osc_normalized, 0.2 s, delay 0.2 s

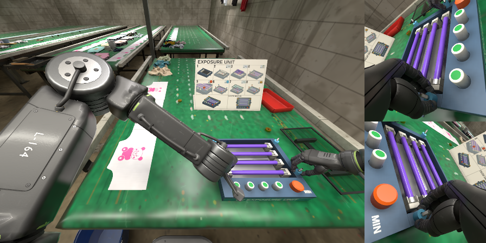R 338 -418 53, 0 0 -100, 76 65 0, 9, tips 12 30 105, 21 53 105, 5 50 105, -9 36 47, -18 35 43. L 336 -146 56, 3 2 -100, -64 77 0, 10, tips 12 -25 104, 19 -47 105, 6 -49 106, -9 -36 47, -18 -35 43. Base. Head 0 42. Camera 135 -2 472, 74 0 -67, 0 -100 0

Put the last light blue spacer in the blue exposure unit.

[-0.001, -0.005, 0.005, 0.000, 0.000, 0.000, 0.78, -0.013, -0.062, 0.015, 0.011, 0.051, 0.013, -0.003, 0.017, 0.006, 0.000, 0.000, 0.000, 0.000, 0.000, 0.000, -0.001, -0.005, 0.003, 0.000, 0.000, 0.000, 0.73, 0.000, 0.066, 0.019, 0.002, -0.026, 0.008, 0.003, -0.047, 0.019, 0.000, 0.000, 0.000, 0.000, 0.000, 0.000, 0.000, 0.000, 0.000, 0.000, 0.000]
